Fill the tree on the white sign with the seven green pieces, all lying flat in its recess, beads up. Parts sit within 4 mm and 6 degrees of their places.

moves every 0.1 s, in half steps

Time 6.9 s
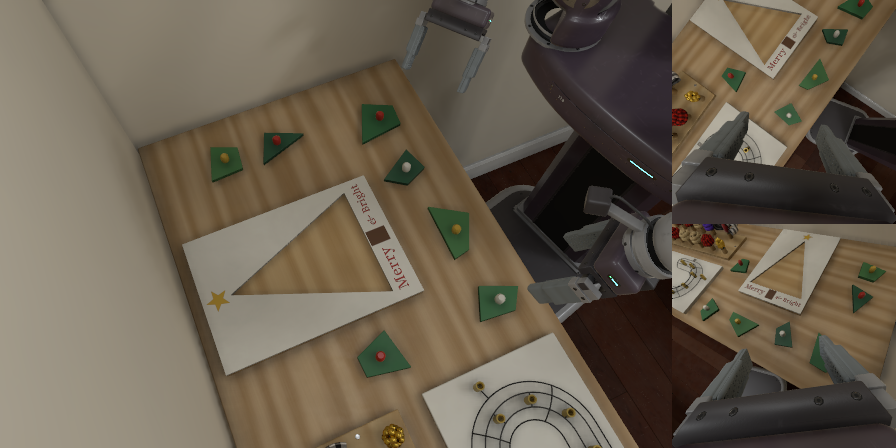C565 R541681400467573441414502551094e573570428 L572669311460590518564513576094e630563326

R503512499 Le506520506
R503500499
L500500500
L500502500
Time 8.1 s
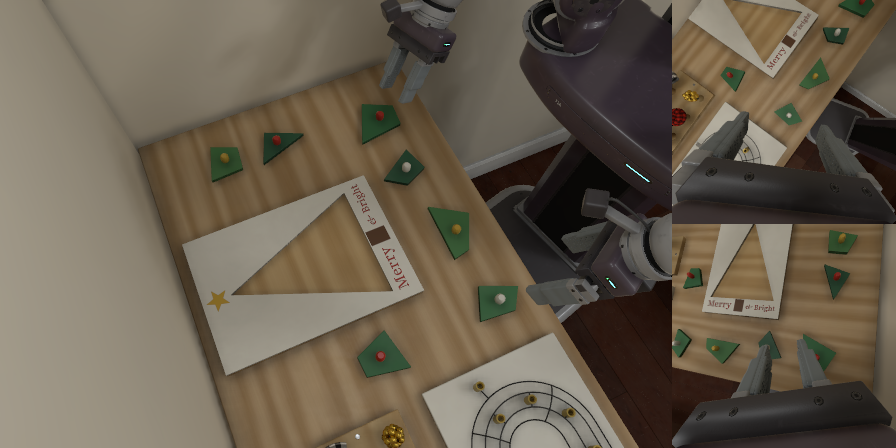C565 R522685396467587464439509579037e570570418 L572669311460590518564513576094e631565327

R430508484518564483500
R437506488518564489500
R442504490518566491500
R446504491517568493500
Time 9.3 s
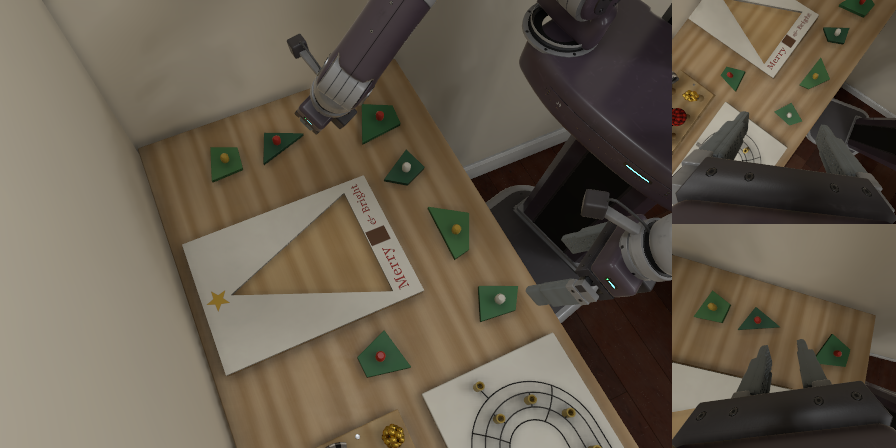C565 R489689390481587545571480568037e545589389 L572669311460590518564513576094e631565327

R456506493517564514500
R454508492518564516500
R452510491515562517500
R450512493512560521500
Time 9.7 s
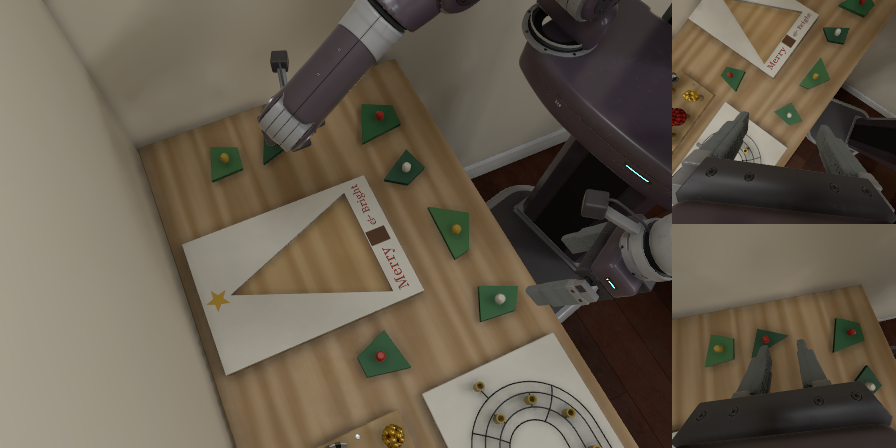C565 R480691388495580559593483531037e533606382 L572669311460590518564513576094e631565327

R449516495510558522500
R453520496508550521500
R464522501505540518500
R475524505502528513500
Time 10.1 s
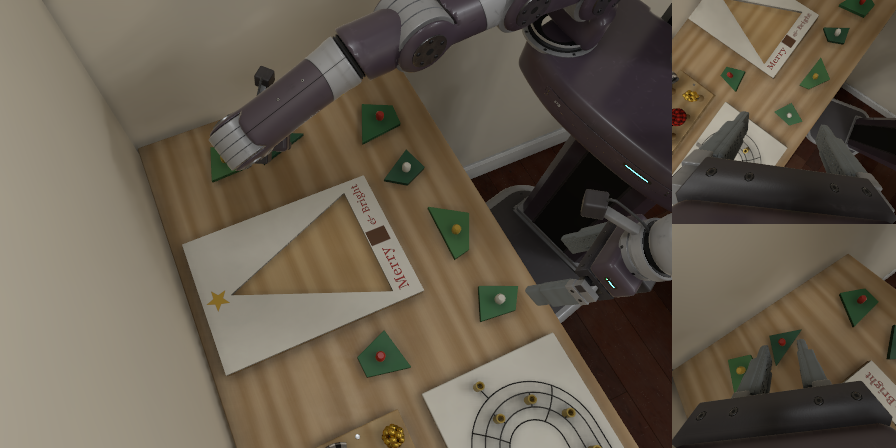C565 R470696387508577564600497491037e524630380 L572669311460590518564513576094e631565327

R487520508501514509500
R497514510
hold
hold
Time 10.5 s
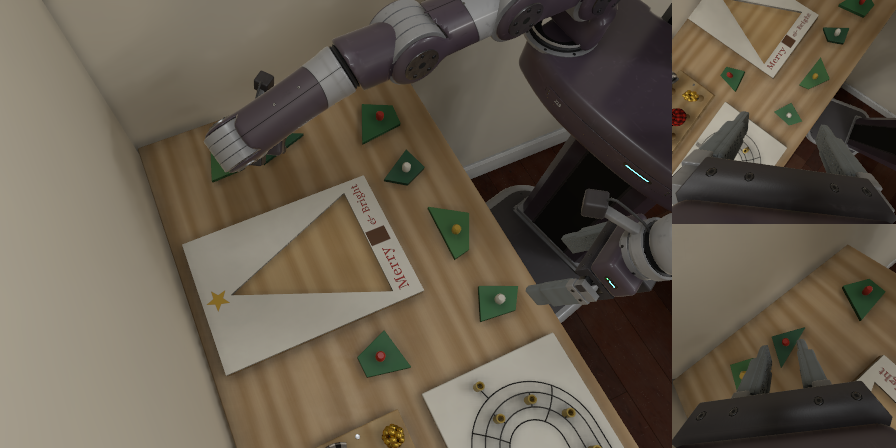C565 R468698388508577564599500487037e523637381 L572669311460590518564513576094e631565327

hold
hold
hold
R502498501
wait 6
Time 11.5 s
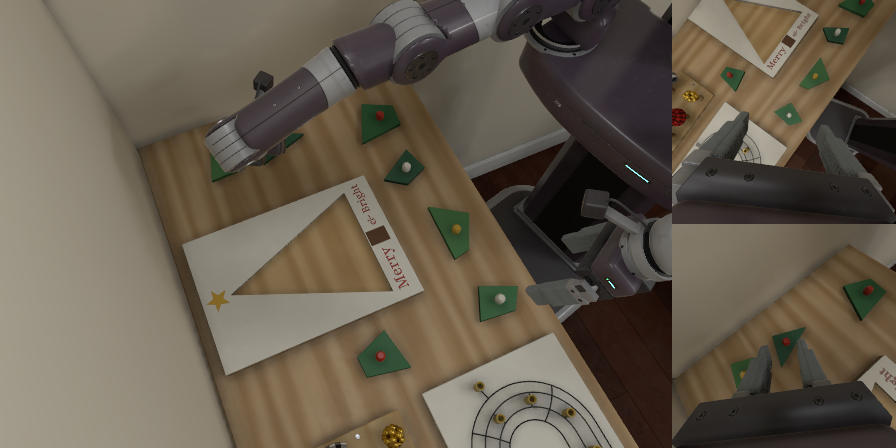C565 R468698388508577564599500487037e523637381 L572669311460590518564513576094e631565327

R506496502
hold
hold
hold
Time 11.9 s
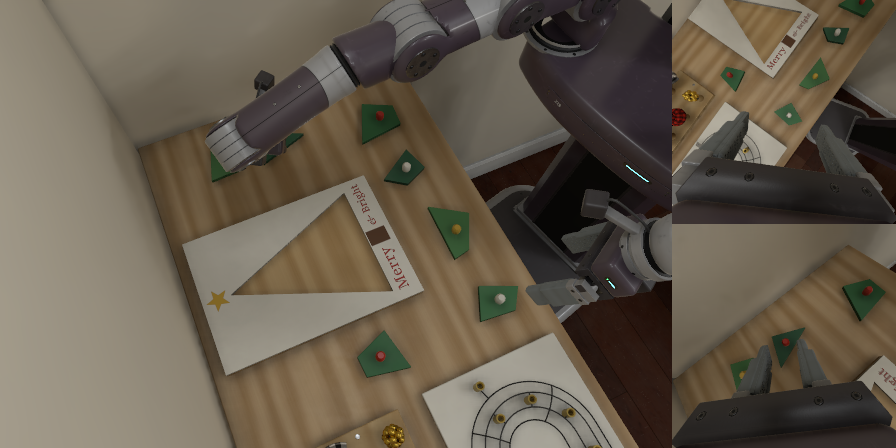C565 R469698388508577564599500487037e523636381 L572669311460590518564513576094e631565327

R506526527500502500500
R508556549
R509568551
R507564538
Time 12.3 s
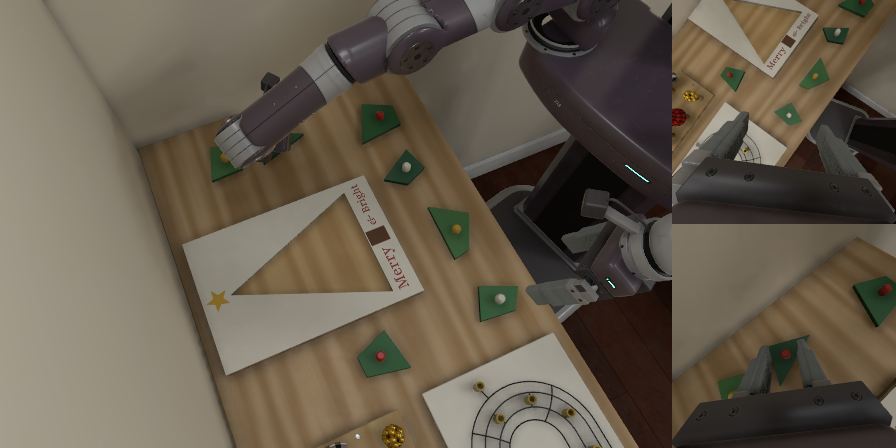C565 R470710396509576564599500486037e522636384 L572669311460590518564513576094e631565327

R505550525
R504536514
R504518508
hold
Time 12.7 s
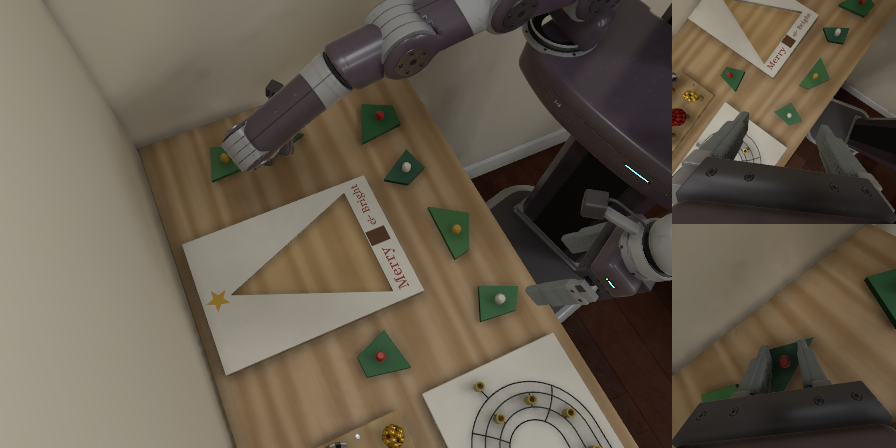C565 R470716399509576564599500486037e521641386 L572669311460590518564513576094e631565327

hold
hold
R502498501500500500463
hold
hold
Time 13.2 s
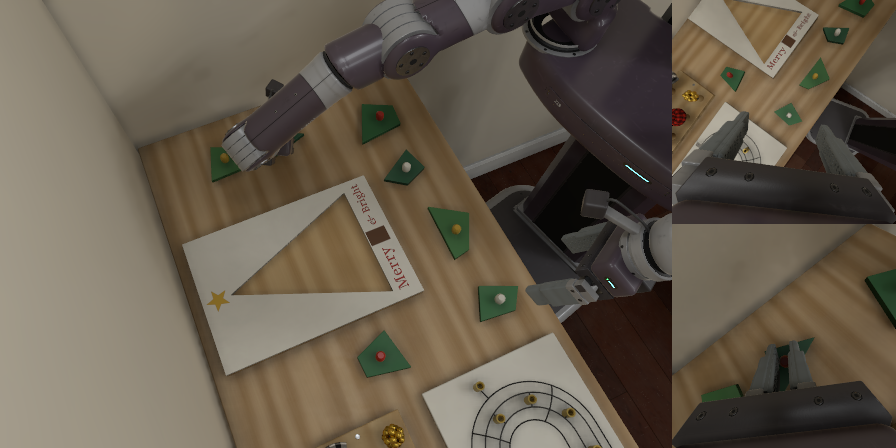C565 R470716399509576564599500486015e521641386 L572669311460590518564513576094e631565327

hold
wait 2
R500474492500494500500
R500450481502484501500
R500444460503464499500
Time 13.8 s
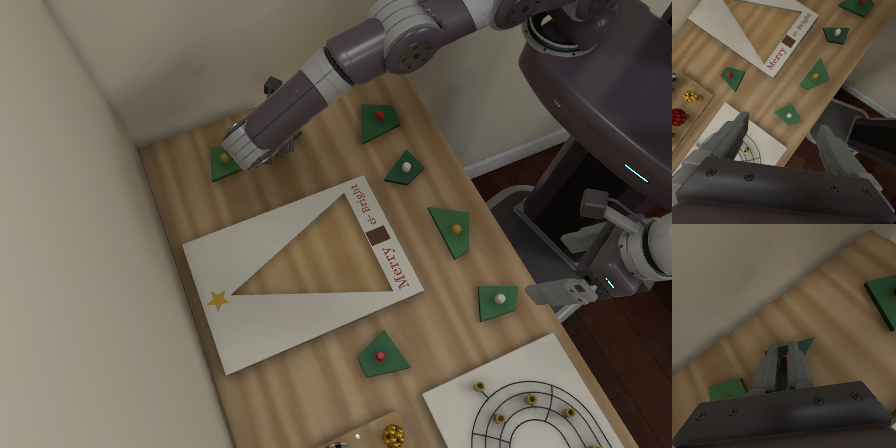C565 R470712397505576564600500492014e522635385 L571669311460590518564513576094e631565327

R499456443503446499500
R495468436501436498500
R493476435498432499500
R494482437496430499500
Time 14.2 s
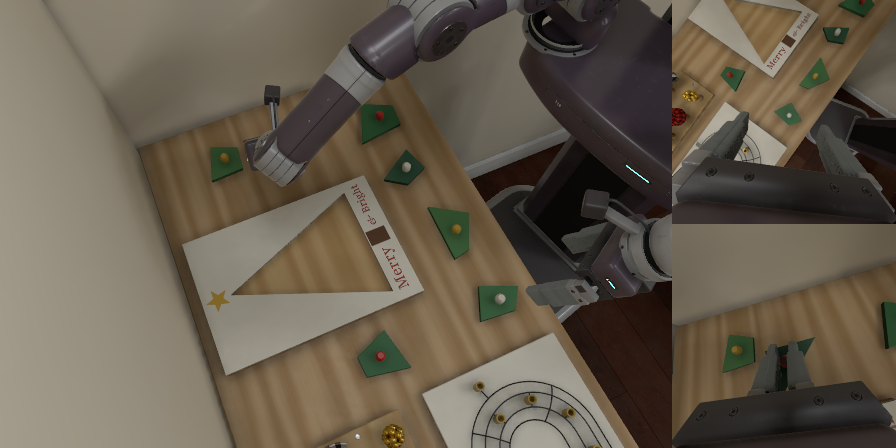C565 R469705386482576563596499529014e530621378 L572669311460590518564513576094e631565327

R496486440497430497500
R497488442497430495500
R497490442497432495500
R497492444495430494500
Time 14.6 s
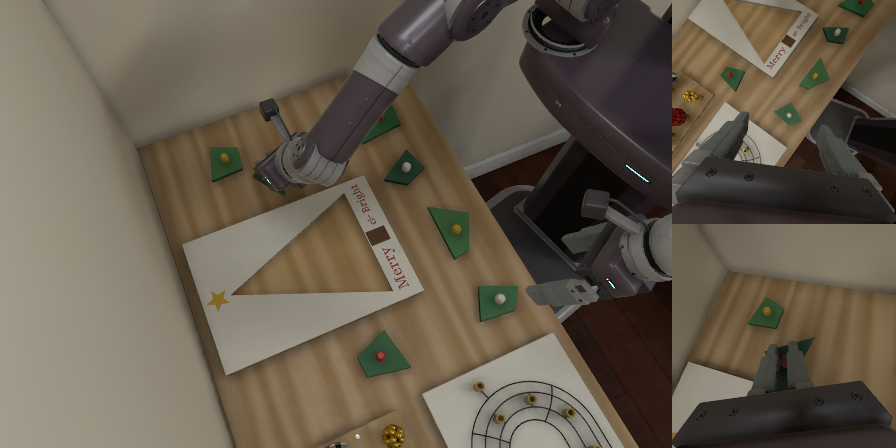C565 R467703372453578542564497577014e536611377 L572669311460590518564513576094e631565327

R497494444496430492500
R498494447496430492500
R498494447495430494500
R498496447495432494500
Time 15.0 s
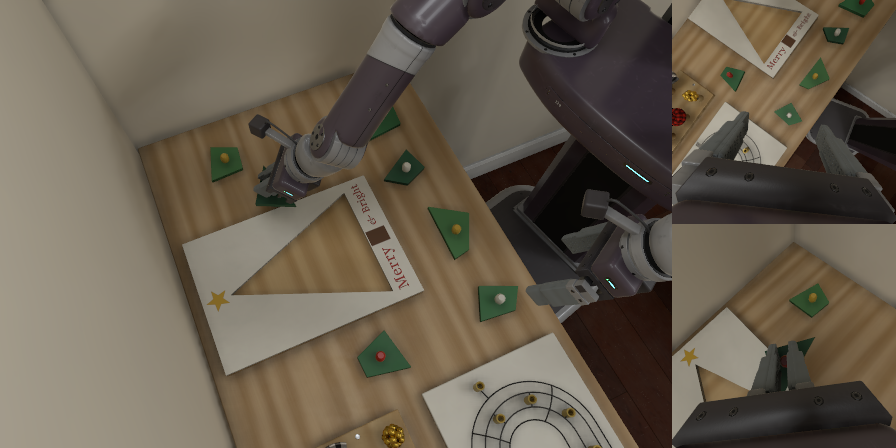C565 R466702362444581517524497597014e539605380 L572669311460590518564513576094e631565327

R497496449497432497500
R499496449495430496500
R501496450495430496500
R499496449494430498500
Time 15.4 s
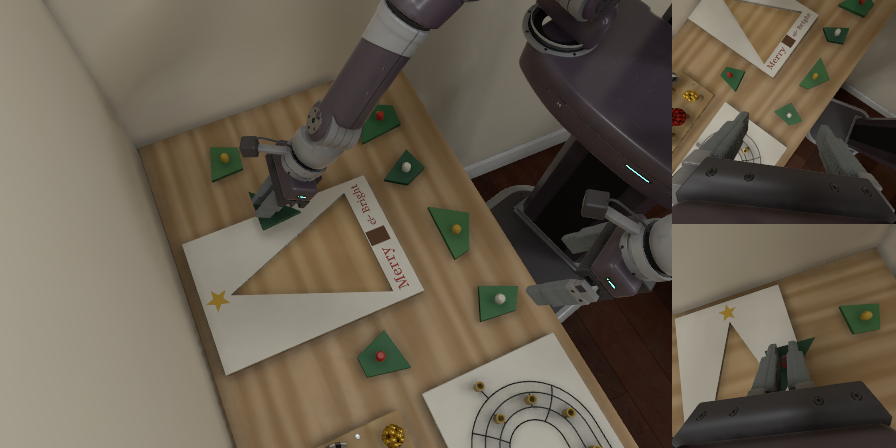C565 R466702350446583486473499596014e537602383 L572669311460590518564513576094e631565327

R499498449493430502500
R501500450491430501500
R504500449491432501500
R504504449492432504500
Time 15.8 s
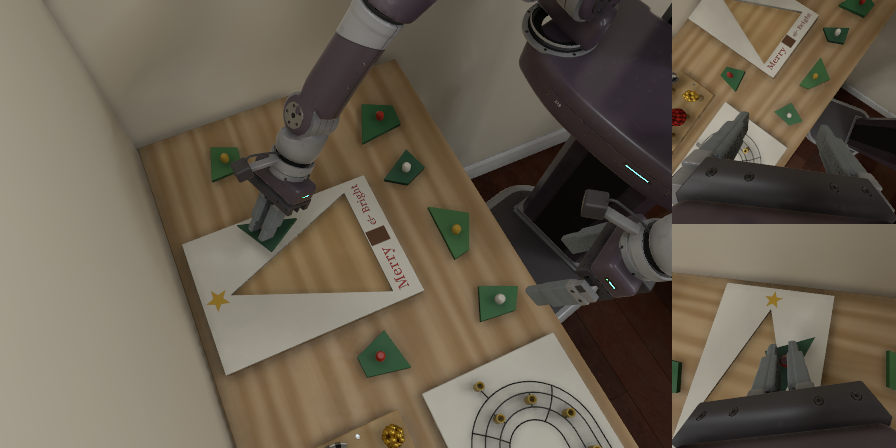C565 R467702339461582458429503571014e530604385 L572669311460590518564513576094e631565327

R502504448492432506500
R501508450492436506500
R501512450492440506500
R501520458494454506500
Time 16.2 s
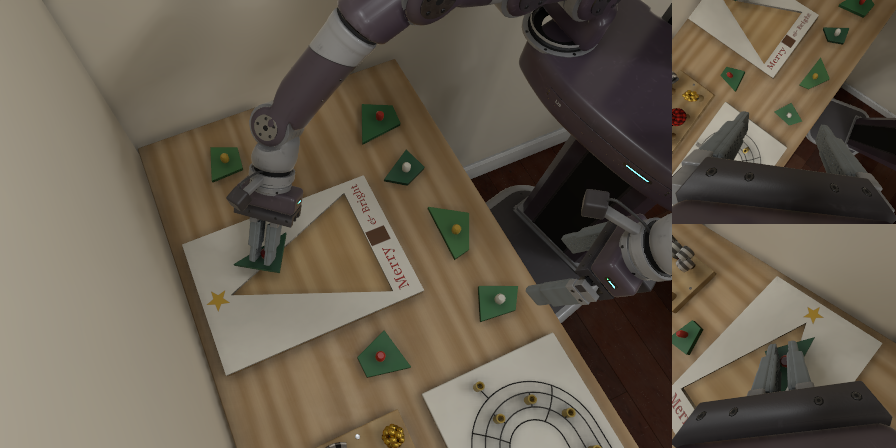C565 R468705326487578439403502524014e525616385 L572669311460590518564513576094e631565327

R499524470496468505500
R498522485497482503500
R499516496
R500506500
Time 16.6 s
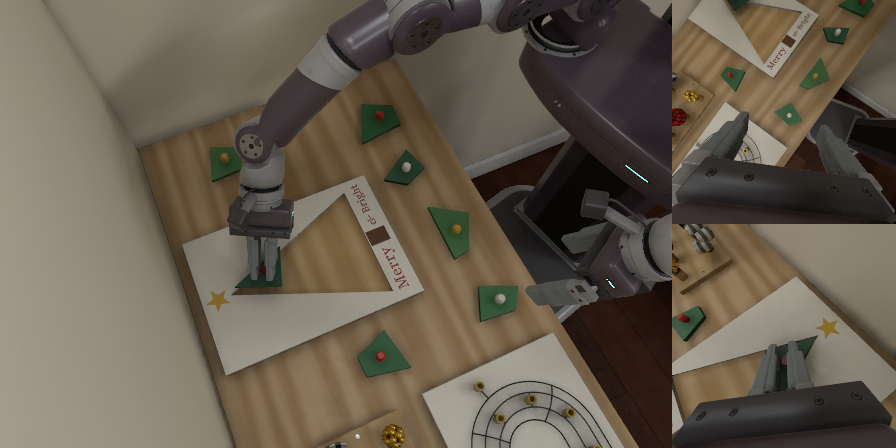C565 R468709322496577436400501508014e523626384 L572669311460590518564513576094e631565327

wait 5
R502498501
hold
hold
R502500501
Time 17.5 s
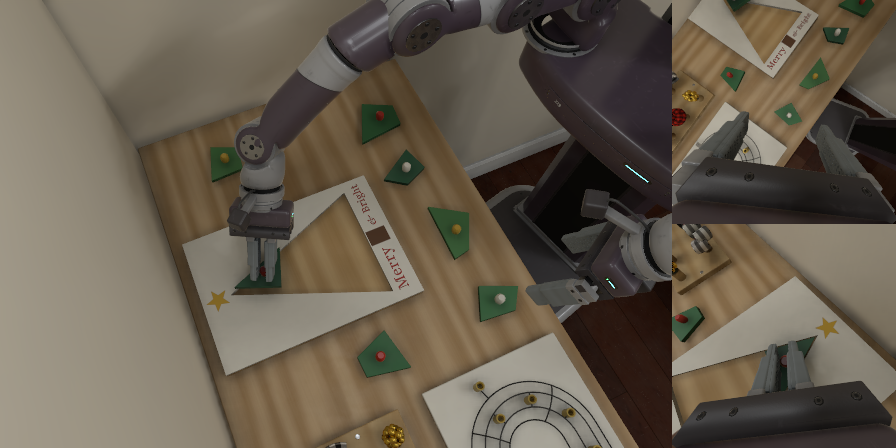C565 R468710322495577436400501508014e522626383 L572669311460590518564513576094e631565327

R501504498
R499506496502500501500
R497506495
R497506495
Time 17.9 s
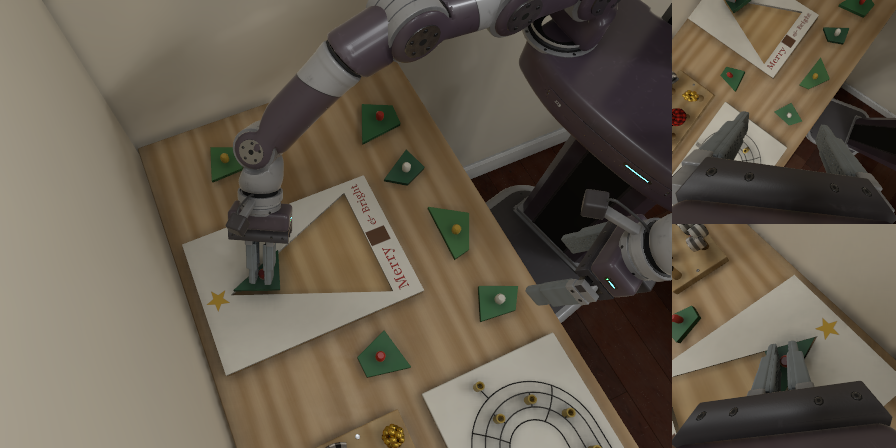C565 R467711321495577437400500508014e522628383 L572669311460590518564513576094e631565327

R501508498
R500508500
R502506501
R502506501
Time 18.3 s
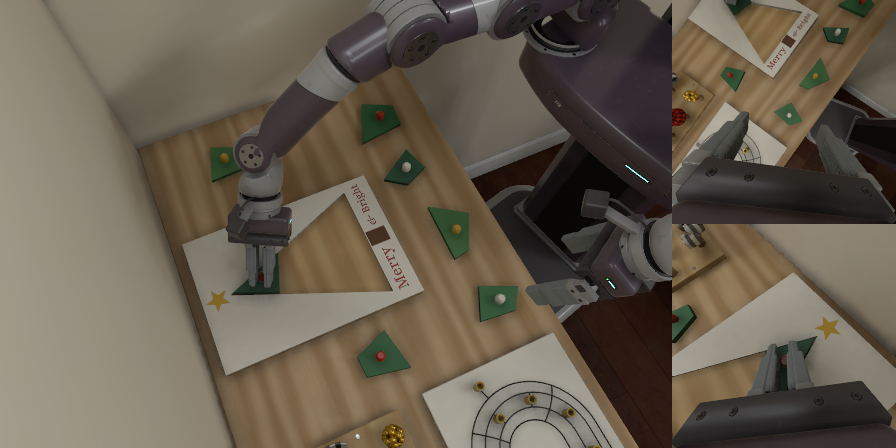C565 R467713320495577437400500508014e522631383 L572669311460590518564513576094e631565327

R498504499
R494502498
R492498498
R496500499
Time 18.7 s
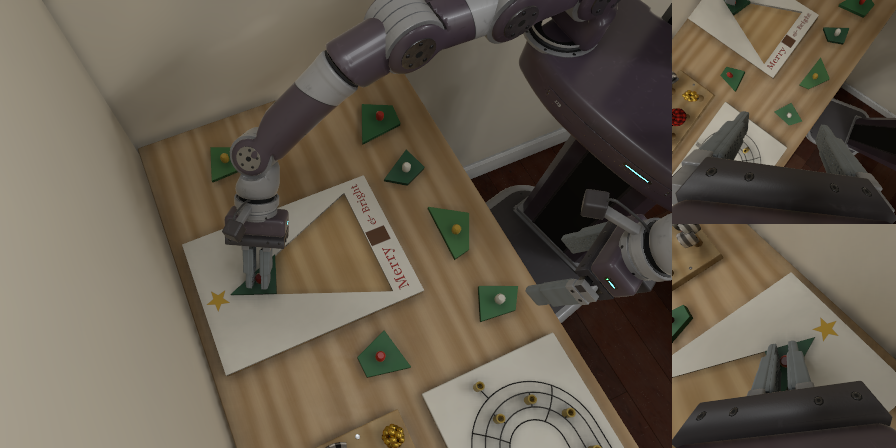C565 R465714320495577437400501509014e522634383 L572669311460590518564513576094e631565327

R500502500
hold
hold
R502500501502500501522
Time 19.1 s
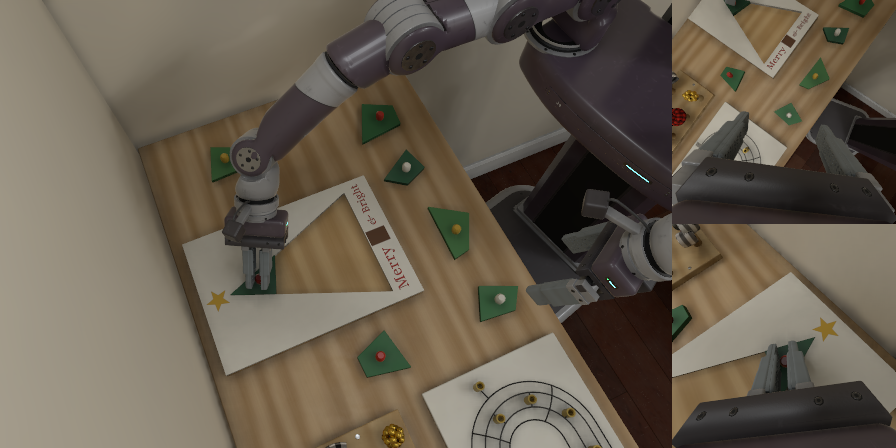C565 R465715320495577437400500508017e522634383 L572669311460590518564513576094e631565327

hold
hold
hold
hold
hold
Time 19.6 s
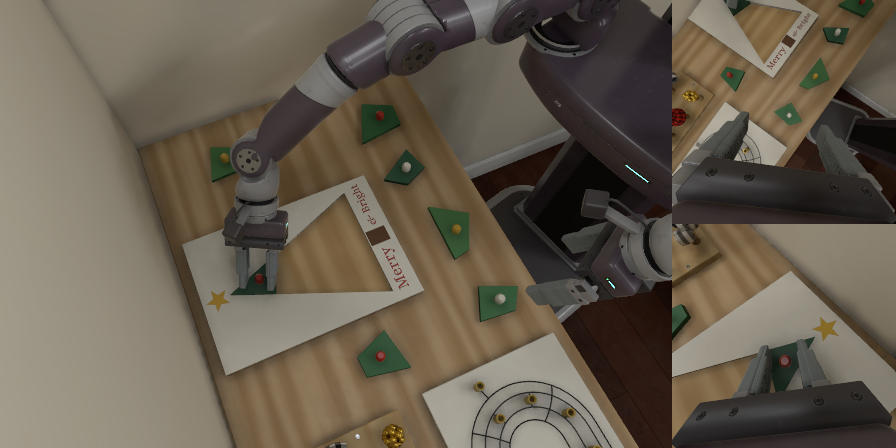C565 R465715320495578437400500508036e522634382 L572669311460590518564513576094e631565327

R511474504498496499500
R524452510498488499500
R556444522501472498500
R590452535501458496500
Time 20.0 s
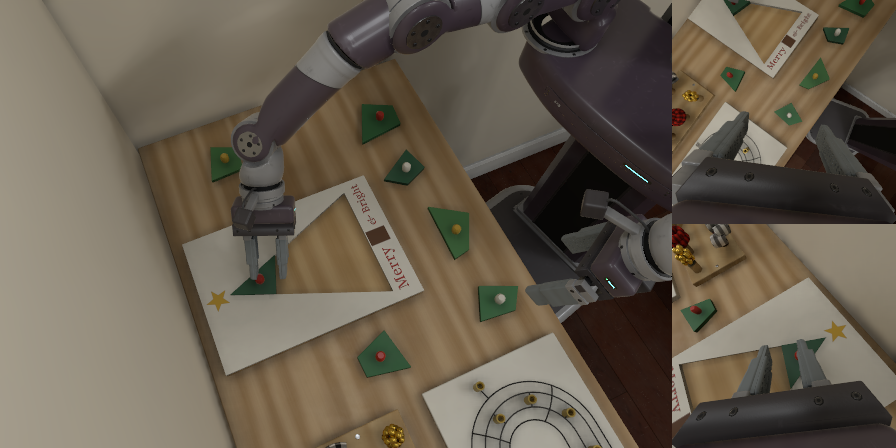C565 R473707323504578437400501495036e523625384 L572669311460590518564513576094e631565327

R610464543501454496500
R622476547501456498500
R624484547498458499500
R627490548496460499500 L502498501
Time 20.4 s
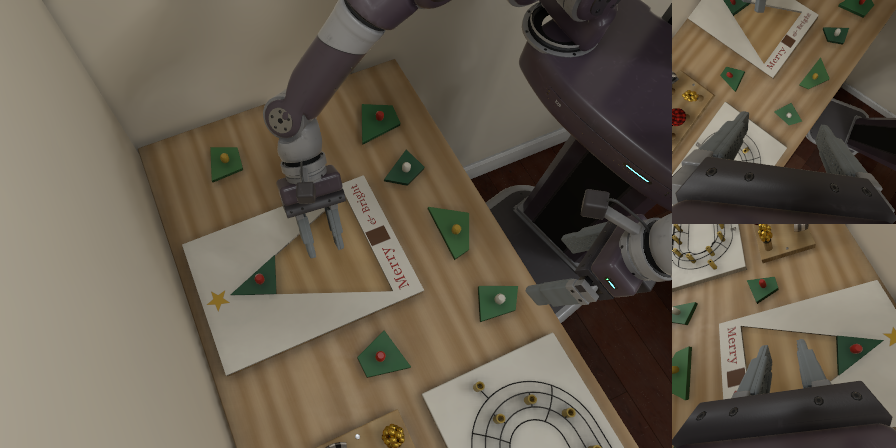C565 R494702331521577440405501469036e527609387 L572669311460590518564513576094e631565327

R627494548495464496500
R625498548495468496500
R625500548495470496500
R624502547494472498500
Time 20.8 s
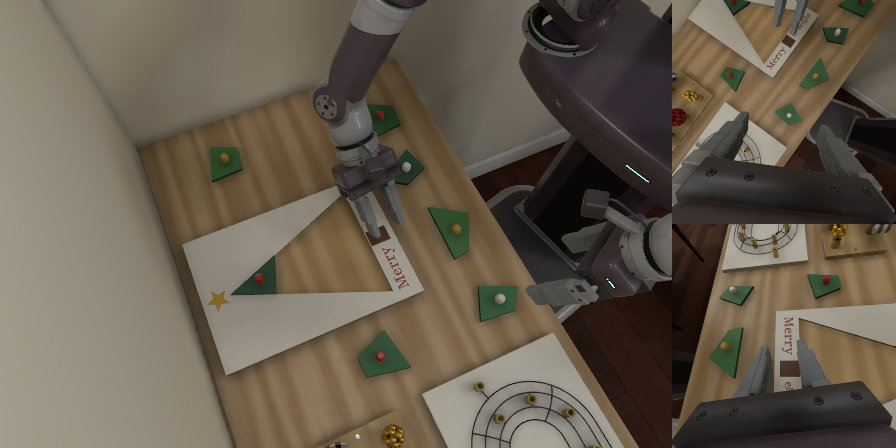C565 R524702342536574444416500446036e532599389 L572669311460590518564513576094e631565327

R618506544494474498500
R608510538497476497500
R589512530499482497500
R565514518501488498500
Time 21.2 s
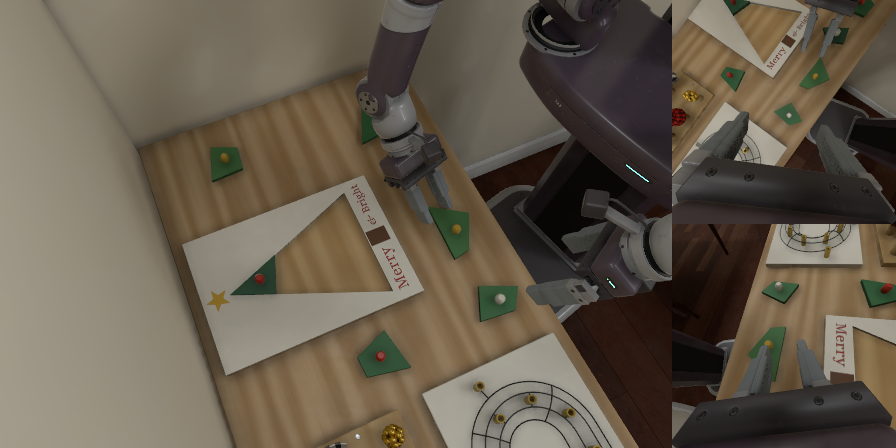C565 R542704348544573447424499435036e536596389 L572669311460590518564513576094e631565327

R539514508501492498500
R520510502
R508506500
hold
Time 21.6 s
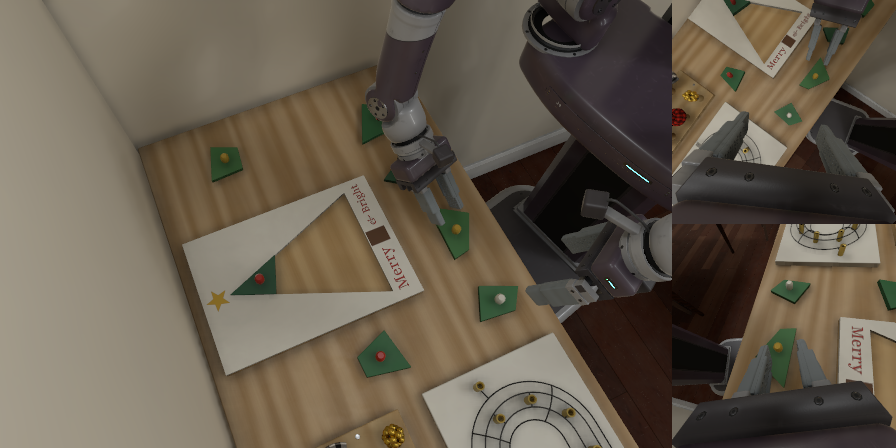C565 R547706349546572449426500433036e536598387 L572669311460590518564513576094e631565327

hold
hold
hold
hold
hold
R500498500
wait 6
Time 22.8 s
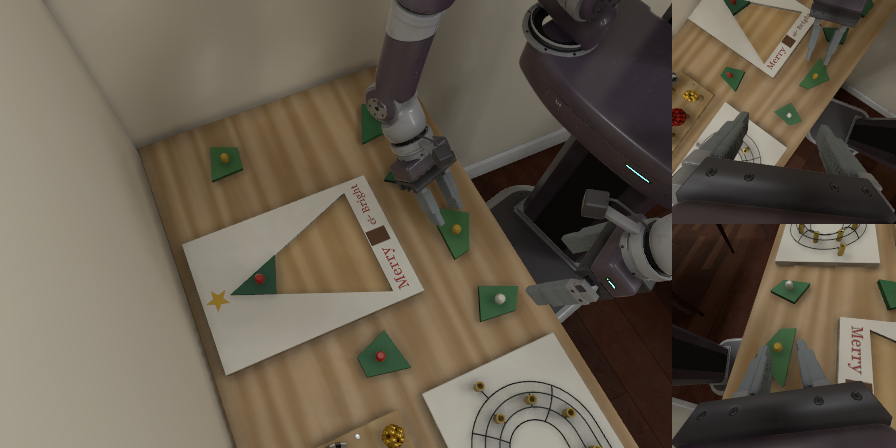C565 R547706349546572449426500433036e536598387 L572669311460590518564513576094e631565327

R526524489
R550548482503500499500
R545550483
R526536489
